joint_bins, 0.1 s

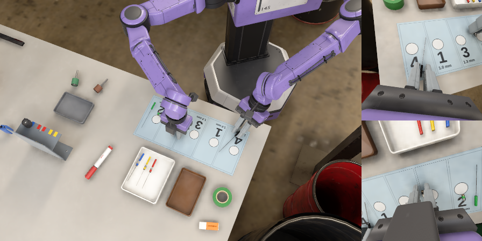R joints 103 82 79 99 -61 -106 92, 490 -475 15, 10 -9 -99, -65 -76 0, 14. L joints 104 -16 69 61 90 47 7, 534 -266 18, 32 -51 -80, -85 -52 0, 15. Torso joints 586. Camera 914 -465 1152, -38 1 -92, 21 98 -7

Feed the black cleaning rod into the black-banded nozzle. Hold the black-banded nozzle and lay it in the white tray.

128 128 128 128 128 128 128 39 128 128 128 128 128 128 128 39 128
